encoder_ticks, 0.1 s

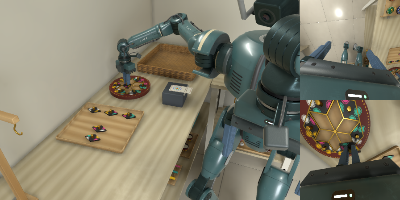R joints 81 128 -103 87 -83 70 -41, 68 -693 84, 0 0 -100, 3 100 0, 10. L joints 136 18 -123 62 -45 98 -145, 516 152 426, 0 0 -100, 0 -100 0, 110. Torso joints 351. Base. Camera 832 208 749, -60 -57 -56, -67 74 -4
2969,3508,879,3037,1105,2850,1577,10,3599,2251,646,2757,1536,3169,395,110,351,0,0,2048

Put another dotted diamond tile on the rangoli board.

2993,3512,853,2907,1133,2861,1564,0,3599,2251,646,2759,1535,3168,396,110,352,0,0,2048
